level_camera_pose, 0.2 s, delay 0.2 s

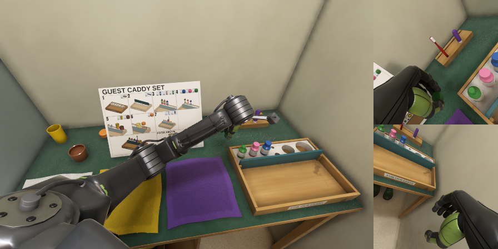R 510 415 42, 2 100 -2, 28 1 96, 42, tips 15 18 124, 21 75 125, 4 75 125, -12 76 122, -28 78 109. L 163 460 458, -3 100 3, -18 3 -98, 17, tips 15 -31 124, 20 -62 125, 4 -63 125, -12 -57 121, -28 -59 109. Base. Head 30 42. Camera 610, 0 67 74, 100 0 0
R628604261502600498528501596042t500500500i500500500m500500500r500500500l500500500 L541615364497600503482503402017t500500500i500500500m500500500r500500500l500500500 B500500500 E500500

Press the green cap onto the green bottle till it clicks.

Rt500499500m500501500l500501500 L555616359496600506478505403002t501489497i500506498m500505498 E499500
